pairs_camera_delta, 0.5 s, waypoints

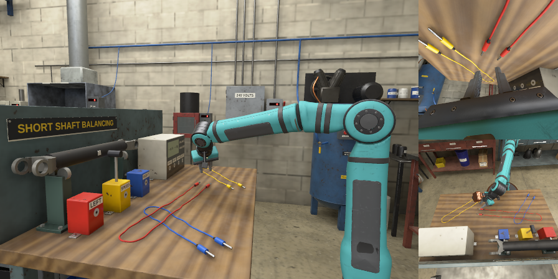R -16 136 1137, 3 70 72, -97 20 -16, 31. Base. Camera 351, 2 -99 -11

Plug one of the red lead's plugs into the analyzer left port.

position x=-49 y=+25 z=+19 rotation rx=+17.2 ry=+29.3 rz=+13.0 grip=-3
